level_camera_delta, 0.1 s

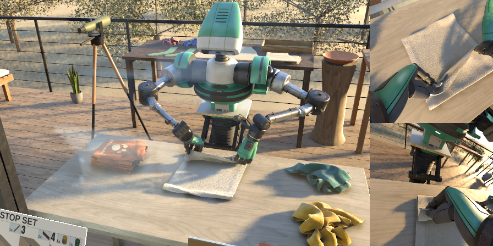R -5 877 1448, -15 97 19, 73 -2 69, 0, tips 16 40 124, 22 50 126, 3 49 126, -13 47 122, -27 48 109. L 213 882 1382, -18 83 54, 43 -43 80, 0, tips 18 -47 123, 22 -55 127, 3 -46 125, -12 -47 122, -27 -47 109. Base. Camera 1733, -2 45 89, 100 4 0

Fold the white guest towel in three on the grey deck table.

R495511488501502497500t505538477i496476488m502487492r500500500l500499499 L497512488499500497500t503468480i496530486m503510494r500500500l500499500 B500500500
